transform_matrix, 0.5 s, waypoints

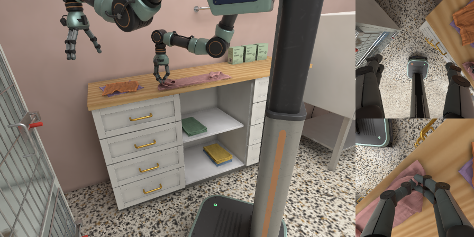R 513 -290 935, 5 0 -100, 99 12 5, 0, tips 0 -5 146, 12 7 147, -12 6 147. L 640 92 1149, 0 0 -100, 0 -100 0, 126, tips 0 75 145, 12 -74 147, -12 -74 147. Camera -54 730 1249, 39 -81 -44, -91 -40 -7
right matrix: -0.124 0.991 0.047 0.513 0.992 0.124 0.003 -0.290 -0.003 0.047 -0.999 0.935; gripper: 0.000; thumb: 0.000 -0.005 0.146; index: 0.012 0.007 0.147; middle: -0.012 0.006 0.147
left matrix: 1.000 0.001 -0.002 0.640 0.001 -1.000 0.001 0.092 -0.002 -0.001 -1.000 1.149; gripper: 0.126; thumb: 0.000 0.075 0.145; index: 0.012 -0.074 0.147; middle: -0.012 -0.074 0.147

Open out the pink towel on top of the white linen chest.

right matrix: -0.604 0.775 0.186 0.588 0.783 0.620 -0.044 -0.322 -0.149 0.119 -0.982 0.999; thumb: 0.000 0.026 0.125; index: 0.012 -0.018 0.133; middle: -0.012 -0.017 0.134
left matrix: 1.000 0.001 -0.001 0.640 0.001 -1.000 0.001 0.092 -0.001 -0.001 -1.000 1.149
